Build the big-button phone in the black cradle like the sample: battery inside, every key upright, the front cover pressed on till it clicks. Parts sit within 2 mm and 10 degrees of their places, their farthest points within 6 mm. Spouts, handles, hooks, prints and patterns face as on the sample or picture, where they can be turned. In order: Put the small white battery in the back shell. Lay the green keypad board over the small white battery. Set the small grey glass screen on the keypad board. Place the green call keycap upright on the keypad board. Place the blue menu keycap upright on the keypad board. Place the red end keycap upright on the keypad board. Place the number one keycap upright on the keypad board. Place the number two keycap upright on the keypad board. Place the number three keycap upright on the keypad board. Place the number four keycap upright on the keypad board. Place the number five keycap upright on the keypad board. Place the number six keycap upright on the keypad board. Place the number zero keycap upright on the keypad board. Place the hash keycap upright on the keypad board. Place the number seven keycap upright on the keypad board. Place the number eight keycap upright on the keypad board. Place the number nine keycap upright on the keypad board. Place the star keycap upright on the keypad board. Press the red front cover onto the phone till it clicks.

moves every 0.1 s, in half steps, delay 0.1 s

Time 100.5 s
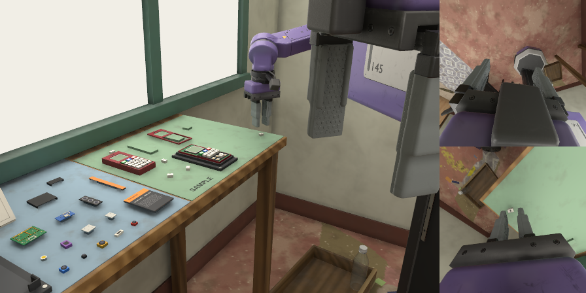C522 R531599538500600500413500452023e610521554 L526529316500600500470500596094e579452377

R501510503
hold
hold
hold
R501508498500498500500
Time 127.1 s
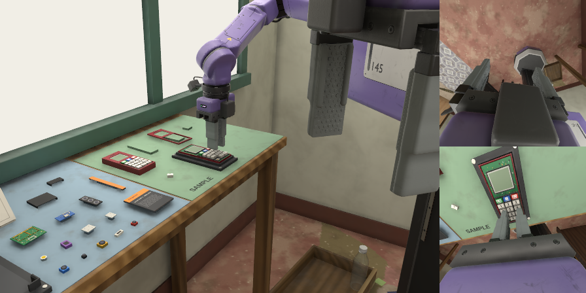C522 R496597490500600501564499577018e538508553 L526529316500600500470500596094e579452377

R399504407497580501500
R403508412497578501500
R412512422497570501500
R438518445497552501500
R462520468499532502500
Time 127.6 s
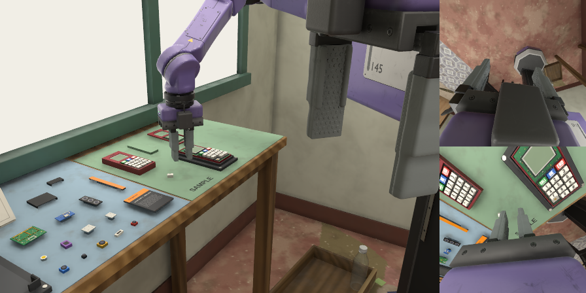C522 R476599471501600501595499530023e516500530 L525529316500600500470500596094e579452377

R483518488
R494512498
R497506501
hold
hold
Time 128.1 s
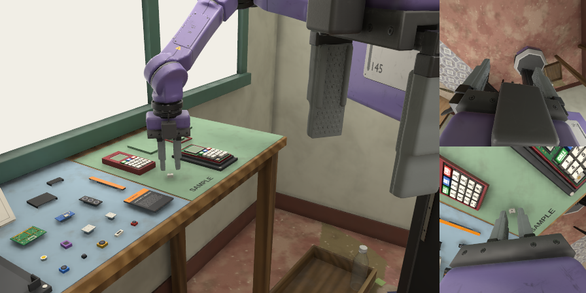C522 R471602467500600501599500517023e512502525 L526529316500600500470500596094e579452377

hold
R500510500
R499518502500498500500
R500524500
R500522500
R500516500
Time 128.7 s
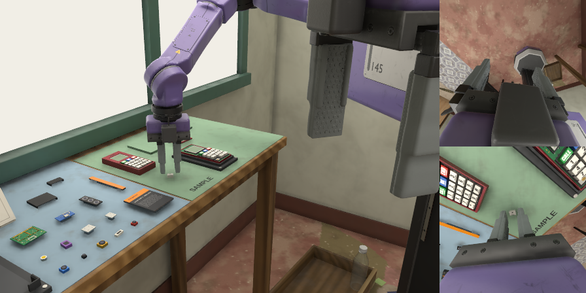C522 R471604467500600501598500517023e512504524 L526529316500600500470500596094e579452377

hold
hold
hold
R500500500500500500487
hold
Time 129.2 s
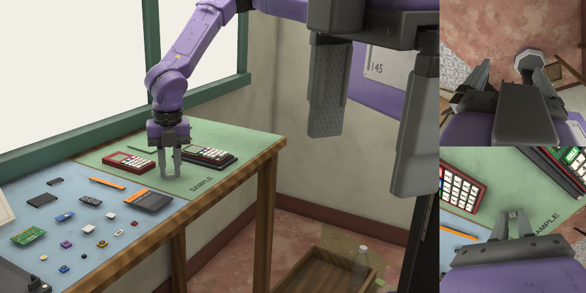C522 R471607467500600501598500518023e511505524 L526529316500600500470500596094e579452377

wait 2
R500496500500500500497
R500486500500500500506
R502474501500498500500
R511460506498490499500
R525452515500480500500
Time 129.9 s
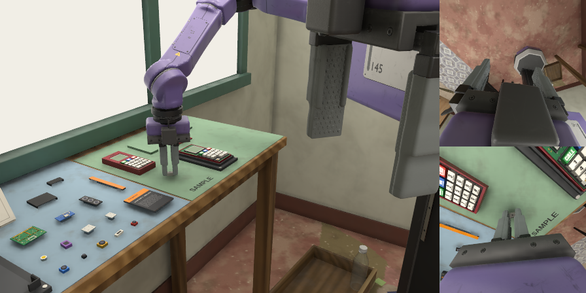C522 R471604467500600500598500518013e512503525 L525529316500600500470500596094e579452377

R551460530500458500500
R578474545500436500500
R596488558500420500500
R604496561501414498500
R597504556501418498500
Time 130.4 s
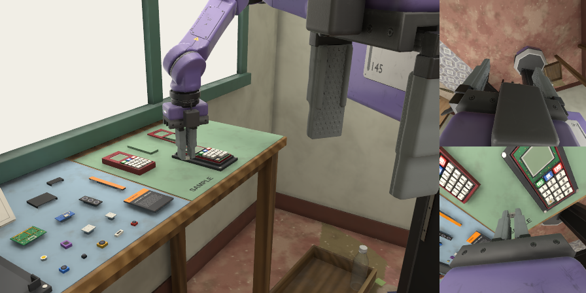C522 R482597474499600500587501550013e521500536 L526530316500600500470500596094e579452377

R585508548501430498500
R557510530501452498500
R533512515501472498500
R513510506
R503508503
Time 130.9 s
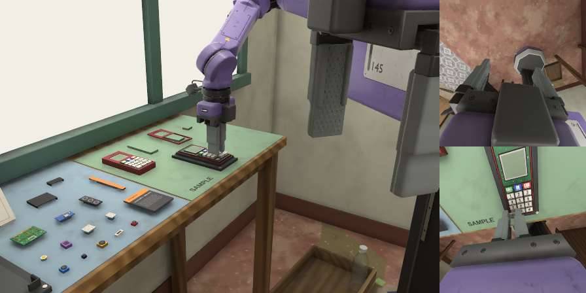C522 R498598483500600500555500583013e533504549 L526529316500600500470500596094e579452377

hold
R500502500
hold
hold
R500500500
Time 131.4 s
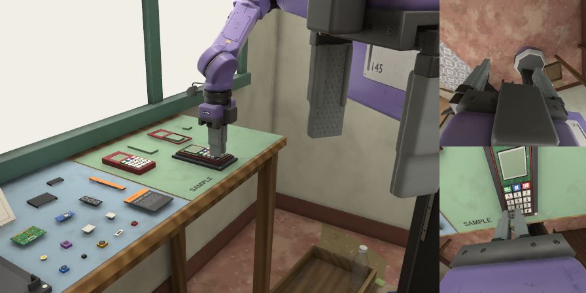C522 R499600484501600500554500584013e533504549 L526529316500600500470500596094e579452377

hold
R500504500
R500506500
R500508500
R500508500
R500506500
R500504500
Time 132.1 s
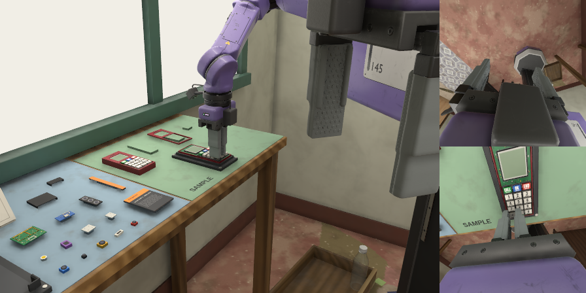C522 R499601484501600500554500584013e532505548 L526529316500600500470500596094e579452377

hold
hold
hold
R500500500500500500510
R500500500500500500505
hold
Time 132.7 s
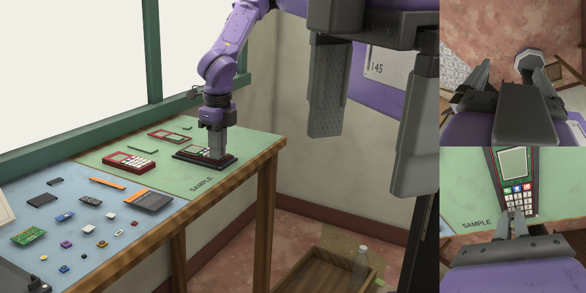C522 R499601484501600500554500584018e532505548 L526529316500600500470500596094e579452377

hold
R500494500
R500486500
R496480507
R487478519
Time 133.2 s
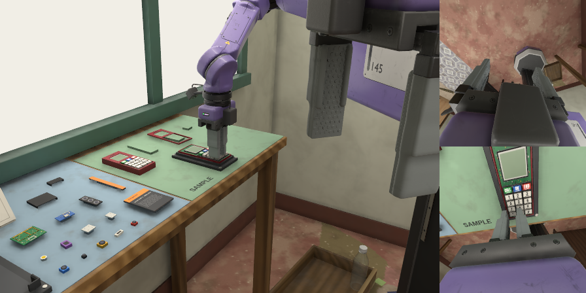C522 R499600484501600500554500584018e533504548 L526529316500600500470500596094e579452377

R469482540499502502500
R449490569502504501500
R432496589502504501540
R423500603500504500540
R420500606500506500540
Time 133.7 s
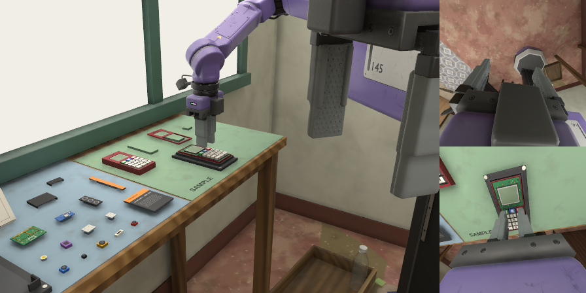C522 R489597496500600500555500583039e540509553 L526529316500600500470500596094e579452377

R419500608500506500516
R419500608502506501500
R419500608
R422502605502504501500
R427506596502504501500
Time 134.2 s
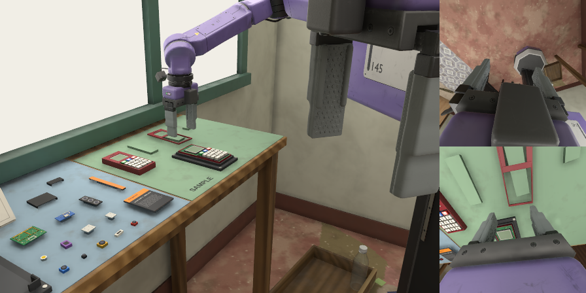C522 R472597519501600499558500581070e542511555 L526529316500600500470500596094e579452377

R443512576
R461516546501502503500
R480518523
R493514508
R499508504
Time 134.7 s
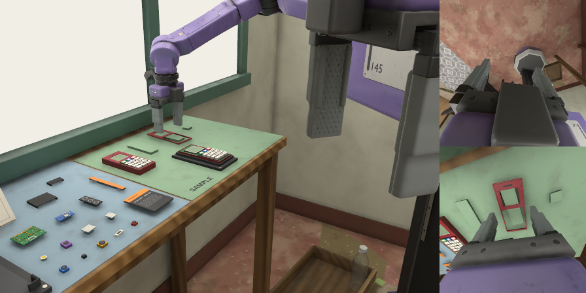C522 R462601532500600500560500580070e535507551 L525529316500600500470500596094e579452377

hold
hold
hold
R501504498
R501510498
R501518498
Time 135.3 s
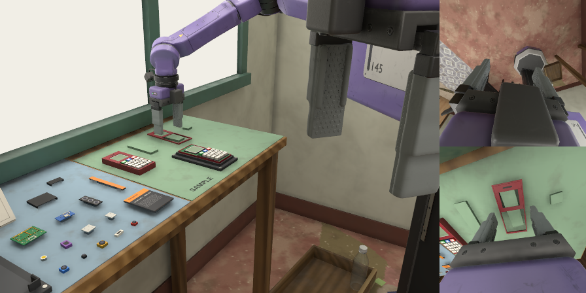C522 R462602532500600500560500580070e535508550 L526529316500600500470500596094e579452377

R500524500
R500522500
R500518500
R500510500500500500500
R500504500
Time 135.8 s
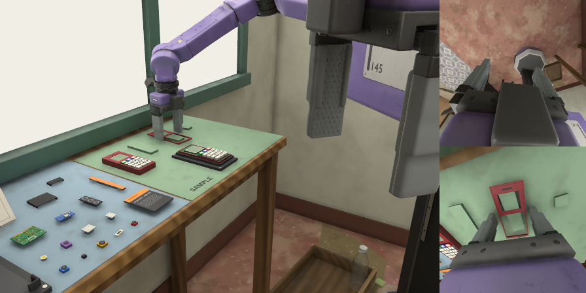C522 R462606532500600500560500580070e533508549 L525529316500600500470500596094e579452377

hold
hold
R500500500500500500476
hold
hold
hold
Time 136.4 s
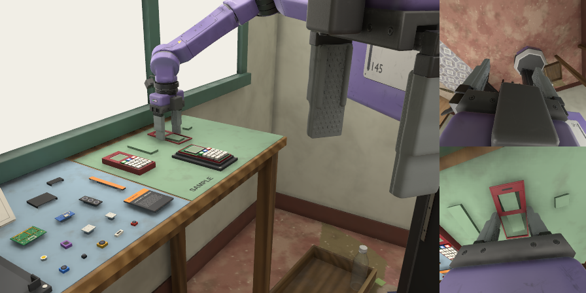C522 R462606532500600500560500580057e532508549 L526529316500600500470500596094e579452377

R500492500
R500480500
R504464493
R513452481
R531456460500498500500
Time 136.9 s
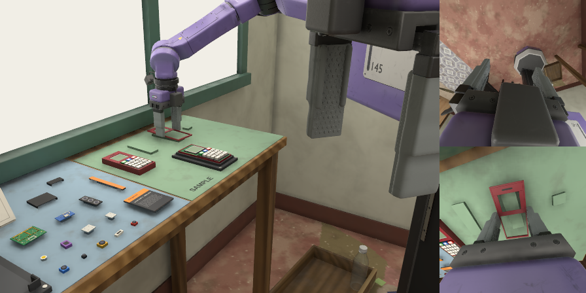C522 R462602531500600500560500580057e534508550 L525529316500600500470500596094e579452377

R550470434501496498500
R563486414501494498500
R571494402500494500500
R575498397500494500500
R578500394498494499500
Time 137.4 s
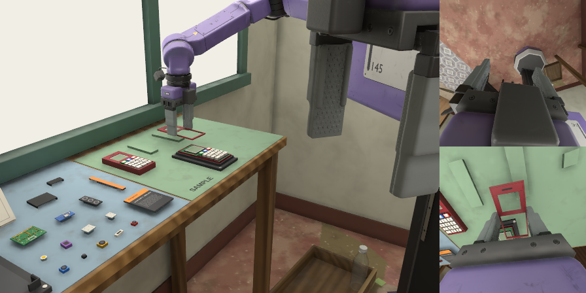C522 R474597516500600501557500582057e541510554 L526529316500600500470500596094e579452377

R575502399498494499500
R567504409498494499500
R552508429
R532512454
R516514478
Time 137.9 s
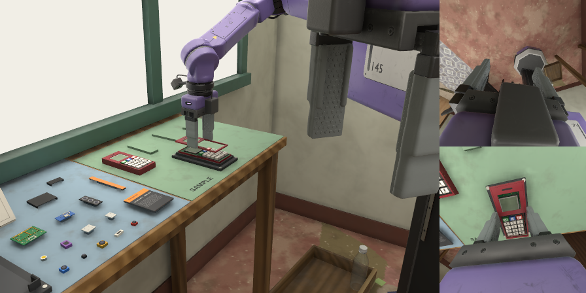C522 R488598496500600501554500584057e539508553 L526529316500600500470500596094e579452377

R507512492
R503508499500498500500
hold
hold
hold
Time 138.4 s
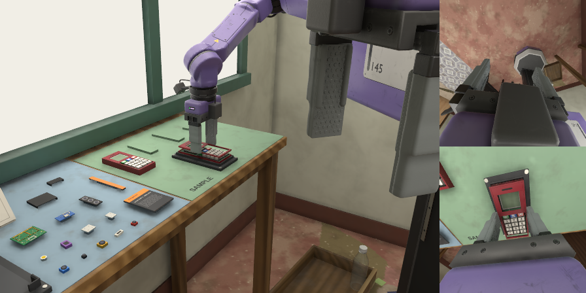C522 R490600494500600500553500585057e537507552 L526529316500600500470500596094e579452377

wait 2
R497502501
R497504501
R497508501
R500510500
R500510500
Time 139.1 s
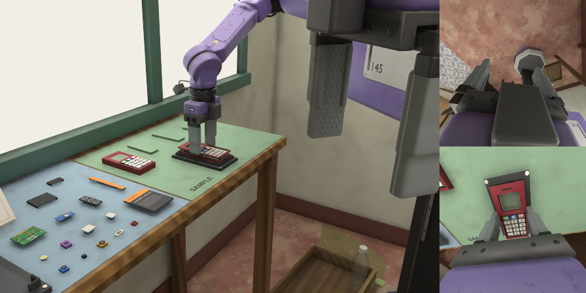C522 R489601495500600500553500585057e537507552 L526529316500600500470500596094e579452377

R500508500
R500504500
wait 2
R500502500
R500504500
R500508500
R500512500
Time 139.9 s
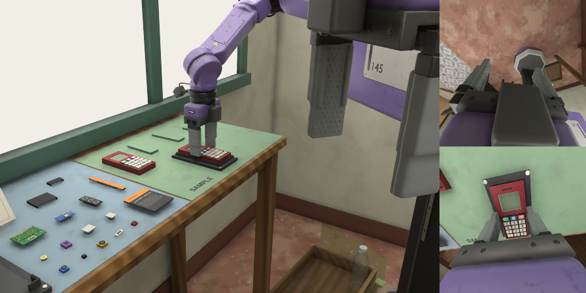C522 R489602494500600500553500585057e536507551 L526529316500600500470500596094e579452377

R500518500
R499522502
R499522502
R499522502
R499524502
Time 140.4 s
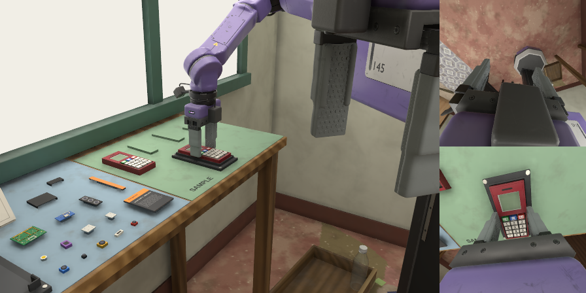C522 R489603494500600500553500585057e535507551 L526529316500600500471500596094e578451377

hold
L494500500
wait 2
R500520500
R499516502
R499508502
R500502500
R500498500
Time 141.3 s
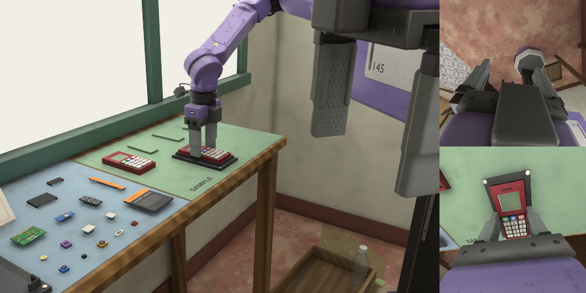C522 R489603494499600501553500585057e535507551 L526529316500600500470500596094e579452377

R500494500 L497500501
hold
hold
hold
hold
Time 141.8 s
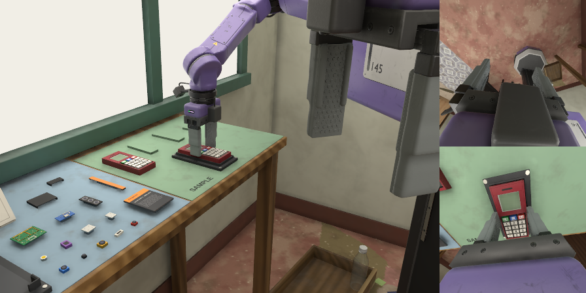C522 R489602494500600500553500585057e536507551 L526529316500600500470500596094e579452377

hold
R500502500
hold
R500504500
R500504500500500500511
hold
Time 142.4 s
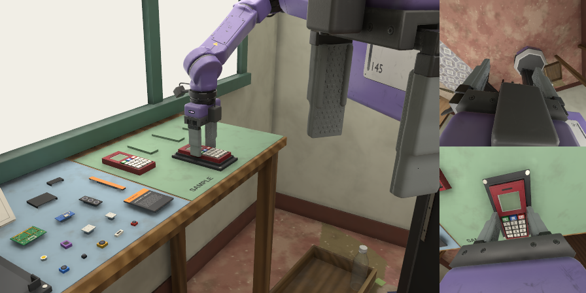C522 R489603494500600500553500585059e536507551 L526529316500600500470500596094e579452377

hold
R500500500
R500498500
R500486500
R500468500
R501440498
R503416497
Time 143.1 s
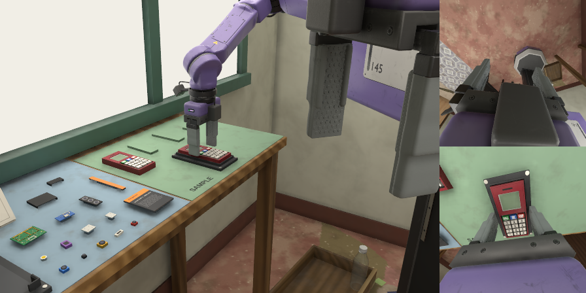C522 R489601495500600500553500585068e537507552 L525529316500600500470500596094e579452377

R506402496
R510406495e535544522
R507432498
R506462500
hold
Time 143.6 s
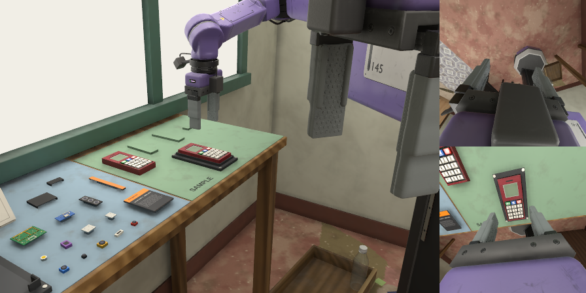C522 R490582494499600500553500585068e545514556 L526529316500600500470500596094e579452377

R502494501
hold
hold
hold
hold
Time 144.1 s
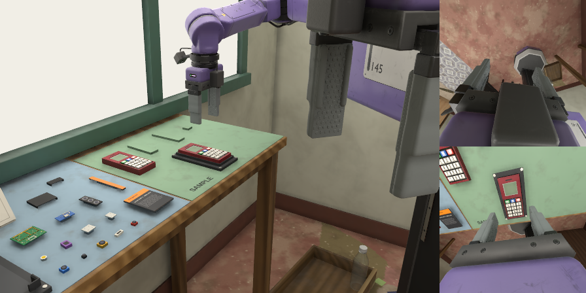C522 R491580494500600500553500585068e545515557 L526529316500600500470500596094e579452377

hold
hold
hold
hold
hold
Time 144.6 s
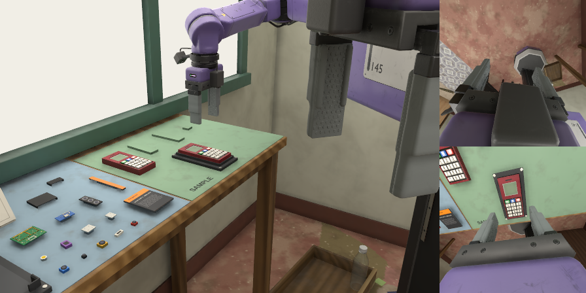C522 R491580494500600500553500585068e545515557 L526529316500600500470500596094e579452377

hold
hold
hold
hold
hold
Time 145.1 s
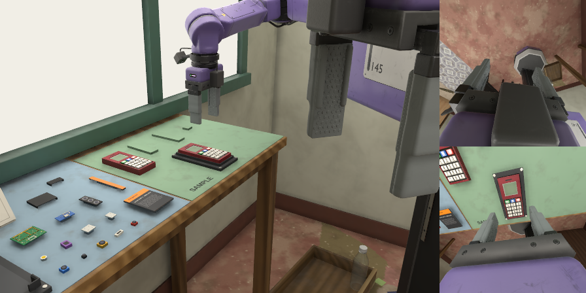C522 R491580494500600500553500585068e545515557 L526529316500600500470500596094e579452377

done
